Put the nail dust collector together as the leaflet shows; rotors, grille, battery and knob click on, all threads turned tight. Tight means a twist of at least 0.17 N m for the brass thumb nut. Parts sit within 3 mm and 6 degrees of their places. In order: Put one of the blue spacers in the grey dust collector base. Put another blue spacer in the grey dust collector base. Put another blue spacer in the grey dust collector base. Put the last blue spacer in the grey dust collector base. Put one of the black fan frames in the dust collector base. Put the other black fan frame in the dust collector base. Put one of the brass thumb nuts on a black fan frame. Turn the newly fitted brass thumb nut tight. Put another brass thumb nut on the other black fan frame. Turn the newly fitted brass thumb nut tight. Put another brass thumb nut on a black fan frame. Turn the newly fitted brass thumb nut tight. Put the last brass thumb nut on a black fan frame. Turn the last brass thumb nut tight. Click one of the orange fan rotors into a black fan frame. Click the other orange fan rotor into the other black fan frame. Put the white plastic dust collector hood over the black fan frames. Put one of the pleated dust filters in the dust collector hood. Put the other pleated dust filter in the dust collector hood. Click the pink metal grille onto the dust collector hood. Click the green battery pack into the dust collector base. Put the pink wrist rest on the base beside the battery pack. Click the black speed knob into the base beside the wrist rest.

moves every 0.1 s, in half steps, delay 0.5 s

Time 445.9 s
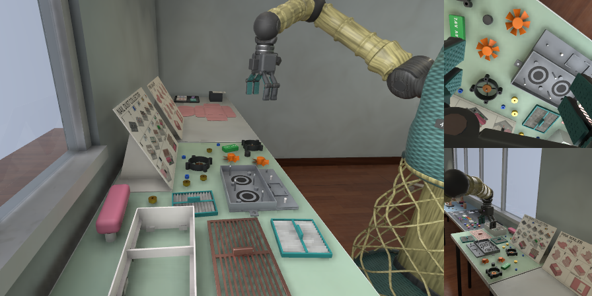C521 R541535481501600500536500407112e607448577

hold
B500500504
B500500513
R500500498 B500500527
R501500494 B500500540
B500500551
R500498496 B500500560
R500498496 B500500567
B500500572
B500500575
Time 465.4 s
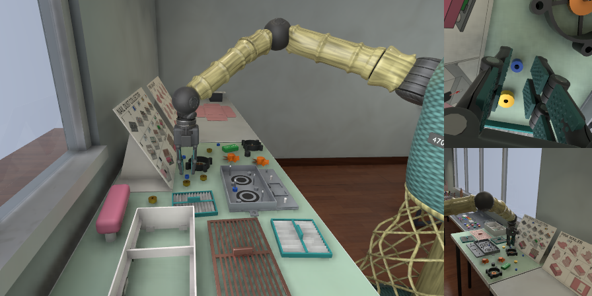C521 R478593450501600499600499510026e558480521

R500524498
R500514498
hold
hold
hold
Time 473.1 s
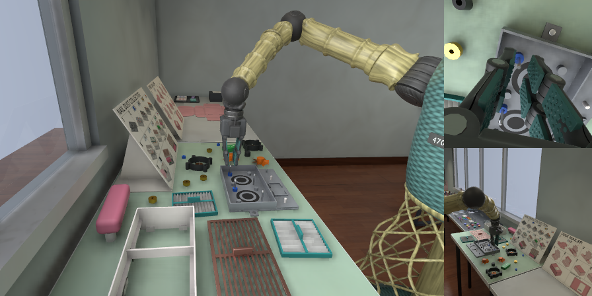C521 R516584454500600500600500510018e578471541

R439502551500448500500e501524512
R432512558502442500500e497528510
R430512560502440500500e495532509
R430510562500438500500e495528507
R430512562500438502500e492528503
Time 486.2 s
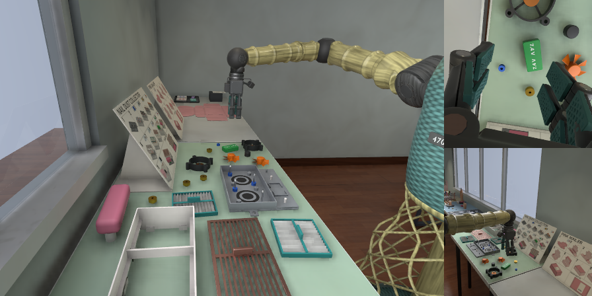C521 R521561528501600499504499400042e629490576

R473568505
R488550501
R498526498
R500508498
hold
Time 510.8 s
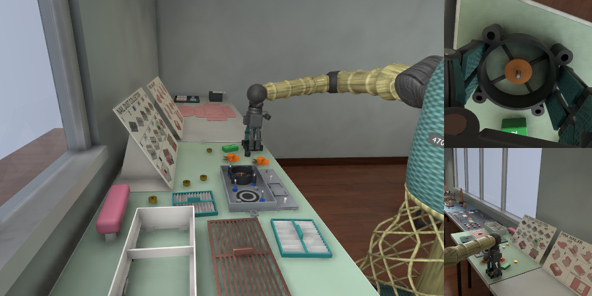C521 R544597528500600499512499401081e652529582

R501480494
R500462486
R495460459
R492466433
R489474412
R488482402
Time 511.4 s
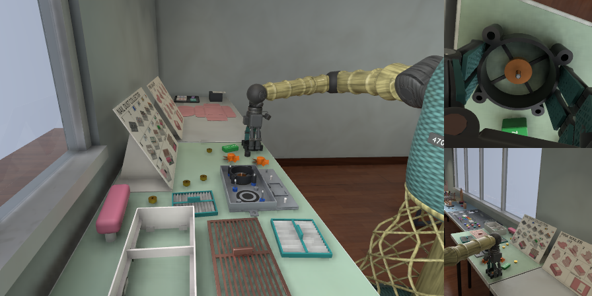C521 R544596528500600499512499401081e652529582

R487484396
R487484392
R485484391
R485486393
R484488397
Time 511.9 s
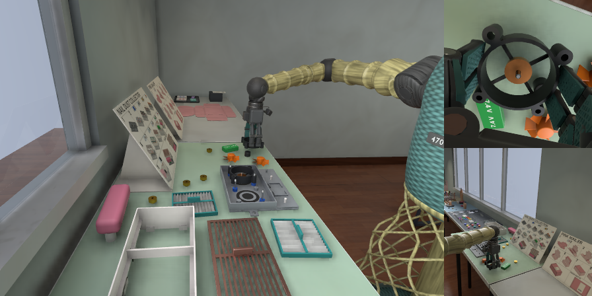C521 R542588511500600500511500401081e637506580

R484488399e413442437
R485486395e417452435
R487486392498502502500e418456429
R487486394e422458426
R485486395e425464422
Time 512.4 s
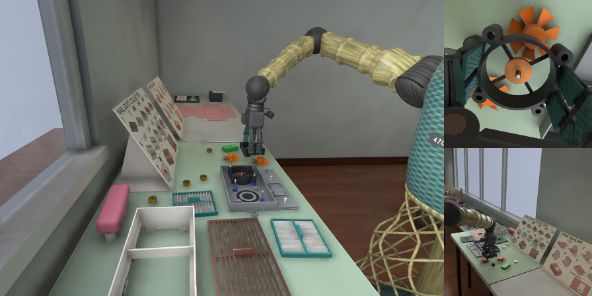C521 R537585482500600501511501401081e609478566

R485488395e429468421
R485486395e432472417
R487486396e438476418
R487488396e442480416
R487496406e449486423
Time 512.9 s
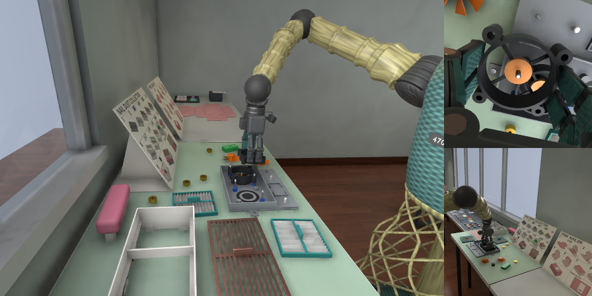C521 R533582454500600500510500401081e586466546

R489506422e456494432
R494520449e467502456
R497528475e477512475
R499520494
hold
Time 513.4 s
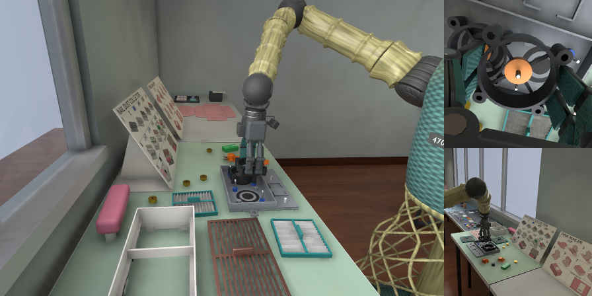C521 R529579427500600500511500401081e569459523

hold
hold
R500506500
R500510500
R500512502
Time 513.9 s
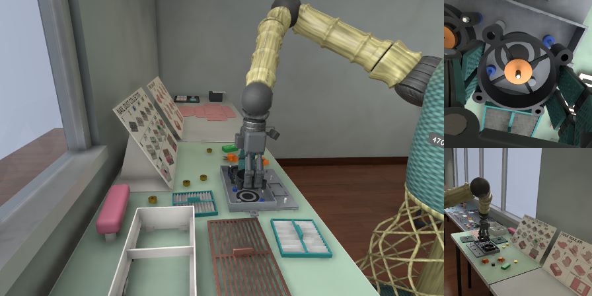C521 R528584420500600500510500401081e563461516

R500512502
R502520500
R502528500
R500532500e487518490
R500528498e489518495
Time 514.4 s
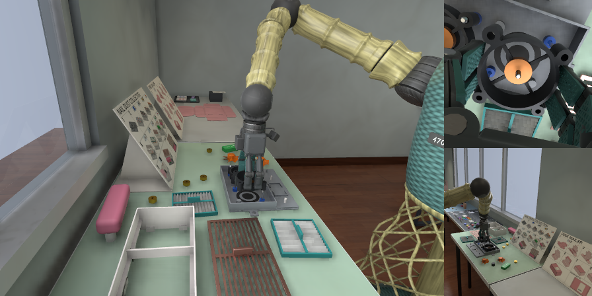C521 R528586421500600500510500401081e562462516

R500516498
R500504500
R500498498
hold
hold
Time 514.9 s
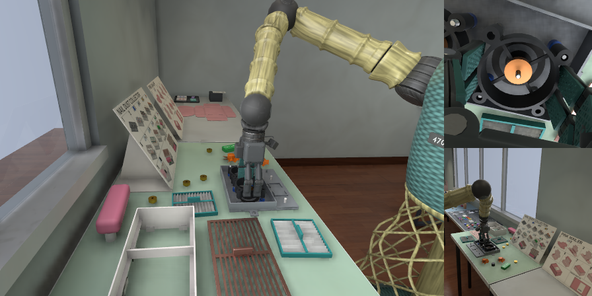C521 R528593421500600500510500401081e560465514

hold
R500500500500500500510
R500500500500500500508
hold
hold
R502490498
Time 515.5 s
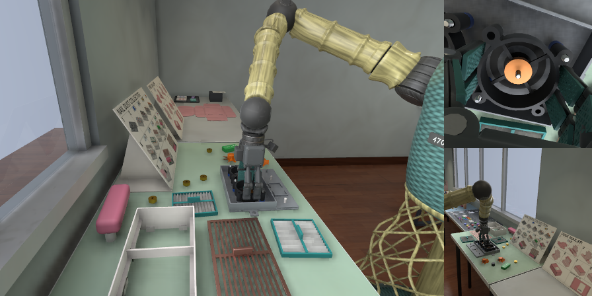C521 R528594420500600500510500401081e559465513

R502474498
R500464500
R500464502e514486514
R500476500e509494509
R500490498
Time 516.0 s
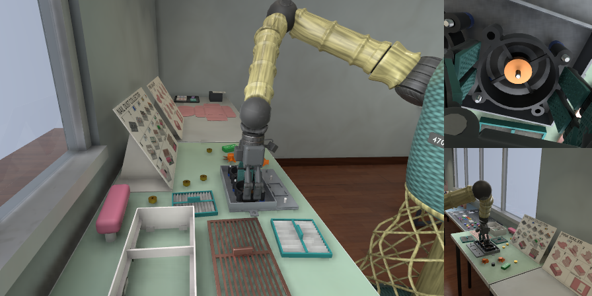C521 R528593421500600500510500401089e560465514

R500498498
R500500500
hold
R498490502500498500460
R493472505500492500460
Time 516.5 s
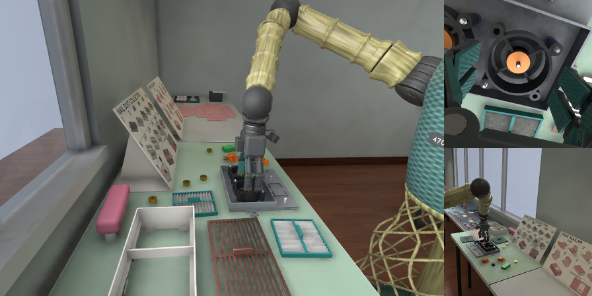C521 R528586421500600499510500401089e562462515

R478468515500478500460
R458480529500456500460e510516530
R443496541502442500500e506532535
R438506547502436500500e504536533
R438508547500432500500e503536529
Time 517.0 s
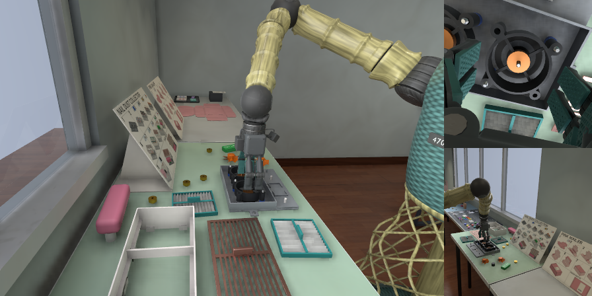C521 R527584421500600500512500401085e564460517

R436508544500432500500e501532524
R438510547502432500500e500532520
R438510549502432502500e502532520
R440512547500434502500e500532516
R443518541500438502500e495532509
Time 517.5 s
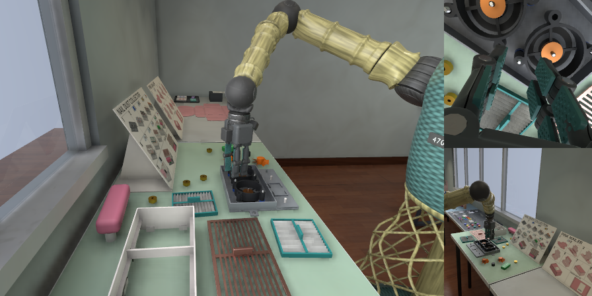C521 R514582431500600500556499417036e566468525

R456528533502452500500e492530503
R474534517502472500500e490524499
R491528505500488502500
R498512500
hold
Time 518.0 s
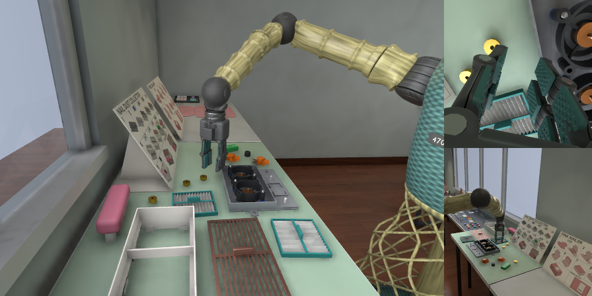C521 R498584444501600499594499466036e565477530

hold
R500514496
R501528494
R499534496
R498528498
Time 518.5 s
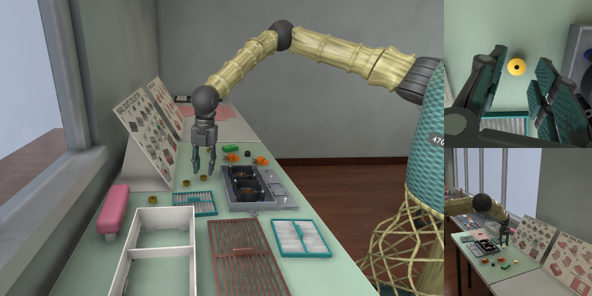C521 R492591448500600499599499484036e564481530

R500516498
hold
hold
R502500498502500500482
hold
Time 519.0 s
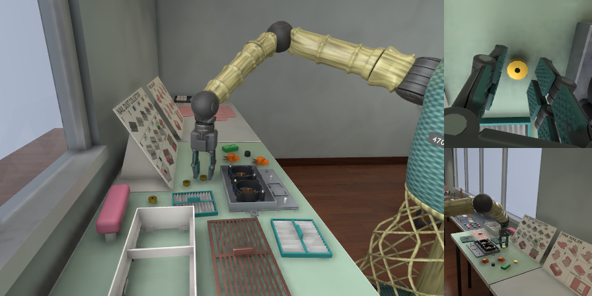C521 R492597447500600499599499484036e562483528

R500500500500500500500
R500498500
hold
R500498498500500500496
hold
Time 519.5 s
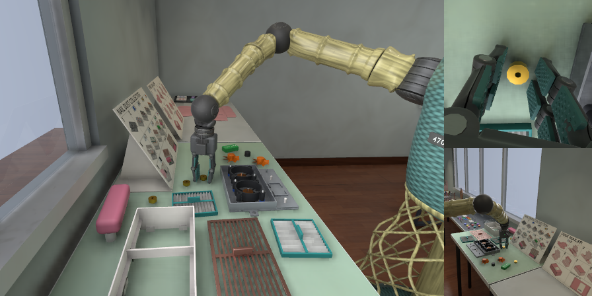C521 R492598447500600500599500484023e561483527

hold
hold
R502478500500494500500e507494507
R506460501500486500500e514492516
R512456503500468500500
R519466506500448500500
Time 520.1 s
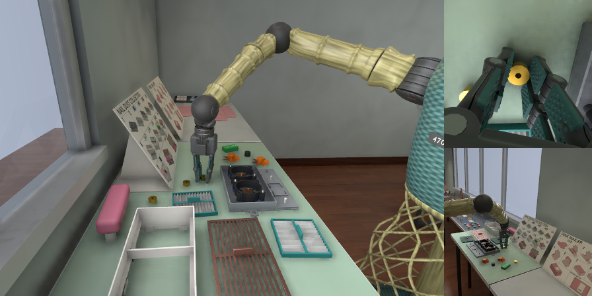C521 R492598447500600500599500484021e562483527

R521476507500436500500e517498522
R523484507502434500500e515504522
R525488507502434500500e516502520
R525488507500432500500e516502520
R525488509500432498500e517504522
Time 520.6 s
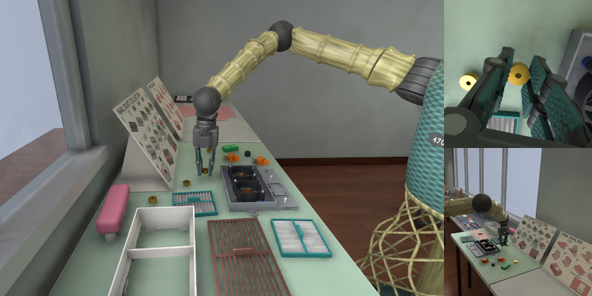C521 R495590448500600499600500508021e565480531

R523486509500432498500e517504522
R523486507500432500500e516502518
R523486507500432500500e518502520
R525488507502434500500e518502520
R524488505502432500500e516502518
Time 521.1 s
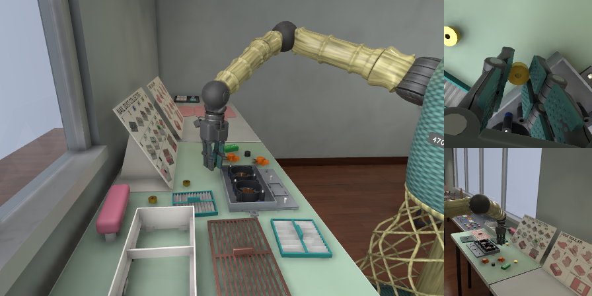C521 R501586450500600499575500566021e570481537

R524486505500432500500e516504518
R523486507500434500500e518506520
R523486509500434500500e518504518
R523490507500432500500e516504516
R524496505500434498500e512506514
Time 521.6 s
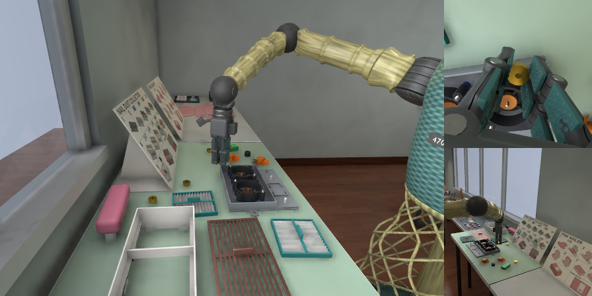C521 R508583452500600500521500598021e575482542

R522504505502442500500e509508511
R514518504502460500500
R508528503500480500500
R504522500
hold
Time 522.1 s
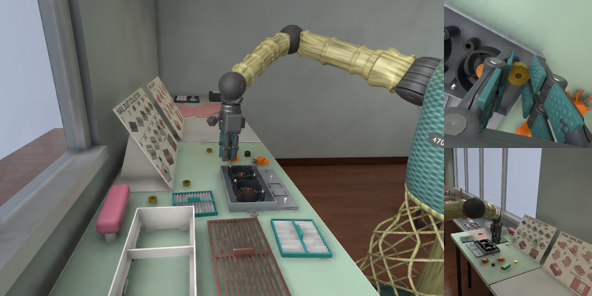C521 R513580453500600499464501593021e579483547

R500498498500500500500
hold
hold
R499502496
R499508496502498498500
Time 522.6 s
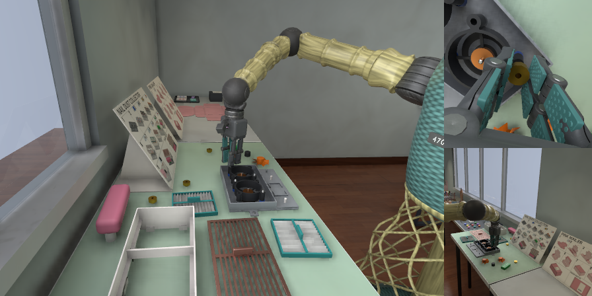C521 R516585454500600500442500581021e580485548

R499512496
R500510498
R500508500
hold
hold
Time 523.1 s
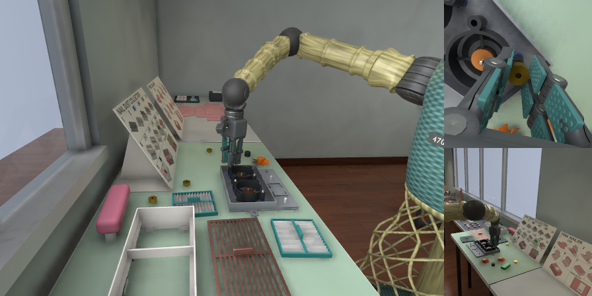C521 R516585454500600500442501581021e579485548

R500498500
R500490500
R500488500
R502492498
hold
R500500500
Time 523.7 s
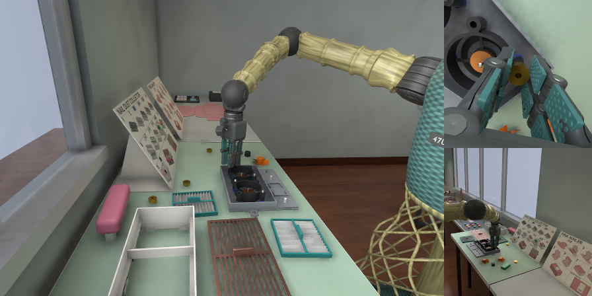C521 R516586454501600501441500581021e578485547

hold
hold
R500504500
R500508502
R500512500e500508502
